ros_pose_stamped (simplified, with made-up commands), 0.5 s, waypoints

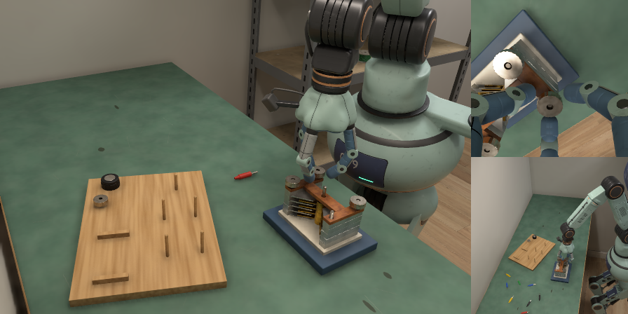R 351 95 99, 0 0 -100, -99 -15 0, 31, tips 0 -24 147, 21 12 147, -20 12 147. Base. Camera 890 457 497, -59 -62 -52, -74 67 3
pose: {position: {x: 0.3509, y: 0.0952, z: 0.0989}, orientation: {x: 0.757, y: -0.653, z: 0.000, w: 0.002}}
gripper: {position: 0.0315}
thumb: {thumb_x: 0.0000, thumb_y: -0.0236, thumb_z: 0.1466}
index: {index_x: 0.0209, index_y: 0.0121, index_z: 0.1468}
middle: {middle_x: -0.0204, middle_y: 0.0117, middle_z: 0.1466}
base: {forward: 0.0000, left: 0.0000, turn_left: 0.000}

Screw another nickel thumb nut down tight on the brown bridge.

pose: {position: {x: 0.3499, y: 0.0965, z: 0.0986}, orientation: {x: 0.732, y: -0.681, z: 0.000, w: 0.002}}
gripper: {position: 0.0205}
thumb: {thumb_x: 0.0000, thumb_y: -0.0186, thumb_z: 0.1467}
index: {index_x: 0.0159, index_y: 0.0091, index_z: 0.1468}
middle: {middle_x: -0.0164, middle_y: 0.0097, middle_z: 0.1466}
base: {forward: -0.0001, left: 0.0002, turn_left: 0.000}
